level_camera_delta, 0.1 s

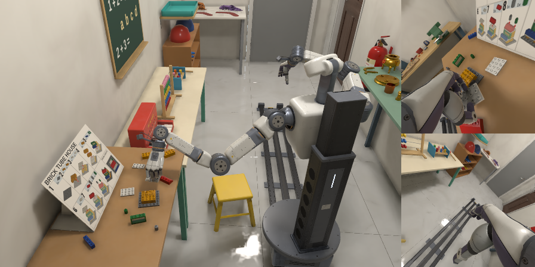R 499 842 1842, 0 100 0, -17 0 99, 96, tips 15 -12 123, 21 106 124, 4 106 125, -13 107 122, -28 104 102. L -249 1023 1140, -1 100 -2, 24 2 97, 20, tips 17 -22 107, 17 -69 108, 6 -44 68, -10 -41 61, -21 -40 55. Base. Camera 1076, -1 56 83, 100 2 0

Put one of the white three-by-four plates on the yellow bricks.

R500500500 L494492458500483500485t500499500i501504498m500500499r499499499l500500500 B500500500
